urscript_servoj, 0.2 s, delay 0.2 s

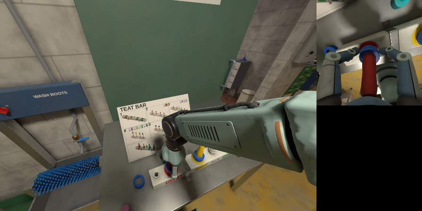R joints -9 -16 132 -3 51 149, 271 40 92, 1 0 -100, -76 -66 0, 52, tips 0 -34 146, 30 17 146, -29 17 147. Torso joints 127. Base. Camera 71 179 575, 77 -29 -56, -36 -93 0
servoj([-0.1550, -0.2721, 2.3073, -0.0461, 0.8965, 2.6074])
rq_move(161)
set_thumb([0.000, -0.034, 0.146])
set_index([0.030, 0.017, 0.146])
set_middle([-0.029, 0.017, 0.147])
set_torso([0.127])
set_base([0.000, 0.000, 0.0000])

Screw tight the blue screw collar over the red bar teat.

servoj([-0.1562, -0.2718, 2.3068, -0.0485, 0.8993, 1.6788])
rq_move(153)
set_thumb([0.000, -0.037, 0.146])
set_index([0.031, 0.018, 0.146])
set_middle([-0.032, 0.018, 0.147])
